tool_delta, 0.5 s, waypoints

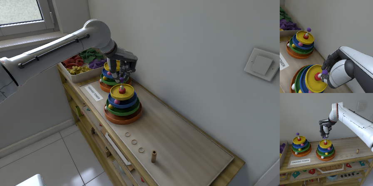R -85 433 683, 1 100 1, 54 -1 84, 14, tips 22 48 176, 34 82 177, 9 86 177, -14 61 80, -31 59 73. Base. Camera 663, 1 61 79, 100 -2 0

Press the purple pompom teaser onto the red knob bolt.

R500499517501500500486t503532487i497486494m499483492r500499500l501499500 B500500500
